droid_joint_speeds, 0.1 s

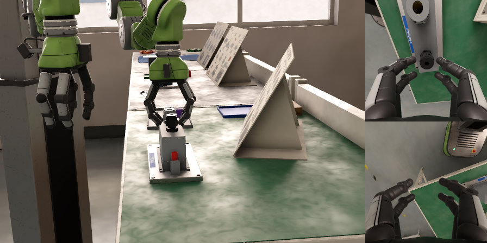R joints 49 -37 96 51 123 144 -23, 316 -471 207, 0 1 -100, -11 99 1, 52, tips 18 -34 147, 18 34 146, -18 34 147, -18 -33 146. L joints -49 2 46 60 50 -132 -65, 388 -165 134, 3 -6 -100, 95 30 1, 41, tips 19 28 147, 18 -28 147, -18 -28 147, -18 27 147. Torso joints 788. Base. Camera 843 -1200 412, -37 90 -24, 93 37 -3

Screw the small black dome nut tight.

[0.00, -0.01, 0.00, 0.00, 0.00, 0.00, 0.00, 0.59, 0.000, 0.000, 0.000, 0.000, 0.000, 0.000, 0.000, 0.000, 0.000, 0.000, 0.000, 0.000, -0.02, -0.16, 0.31, -0.24, -0.30, 0.19, 1.95, 0.68, 0.000, 0.000, 0.000, 0.000, 0.000, 0.000, 0.000, 0.000, 0.000, 0.000, 0.000, 0.000, 0.000, 0.000, 0.000, 0.00]
